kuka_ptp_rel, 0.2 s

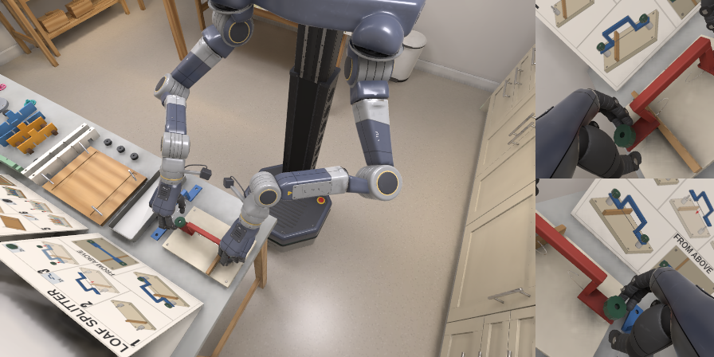R joints 35 52 -76 86 29 -68 38, 583 -125 69, 1 0 -100, 99 13 1, 36, tips 15 22 124, 23 75 126, 6 71 125, -10 40 66, -21 39 59. L joints 32 56 -79 85 31 -67 42, 579 86 70, 0 0 -100, -98 17 0, 37, tips 15 -22 124, 24 -71 125, 7 -77 127, -10 -40 66, -21 -39 59. Torso joints 626. Base. Camera 763 293 847, -48 -27 -84, -50 87 1

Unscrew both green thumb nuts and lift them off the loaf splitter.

R: PTP_REL {A1 -2.28, A2 -0.31, A3 0.23, A4 0.30, A5 -1.38, A6 -1.05, A7 2.19}
R: GRIP(33.3)
L: PTP_REL {A1 2.28, A2 -0.17, A3 0.20, A4 0.17, A5 0.90, A6 0.61, A7 -2.42}
L: GRIP(33.7)
SET_base({forward 0.2, left -0.1, turn_left 0.05})
